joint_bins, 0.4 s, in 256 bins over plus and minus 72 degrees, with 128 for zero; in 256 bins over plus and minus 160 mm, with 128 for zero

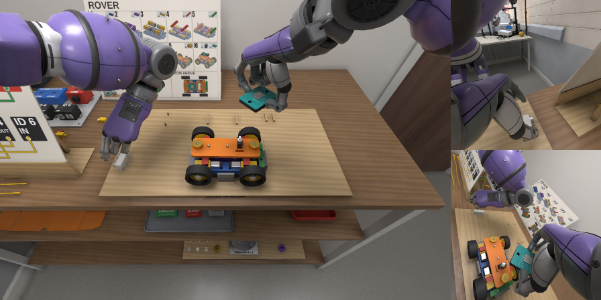R joints 135 47 -95 118 81 -60 37, 495 -61 1019, 0 -1 -100, 77 64 0, 24, tips 17 20 107, 17 74 108, 6 45 63, -10 42 56. L joints 126 22 -122 67 108 -112 -136, 503 264 887, 5 50 -86, 100 -9 0, 37, tips 15 -11 124, 15 -82 125, 6 -43 75, -10 -40 66. Torso joints 381. Base. Head 0 50. Camera 178 0 1256, 64 0 -77, 0 -100 0

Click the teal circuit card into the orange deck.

122 109 123 130 100 114 180 24 128 128 128 128 128 128 128 128 128 128 128 128 128 128 128 128 128 128 128 99 128 128 128 128 128 128 128 128 128 128 128 128 128 128 128 128 128 128
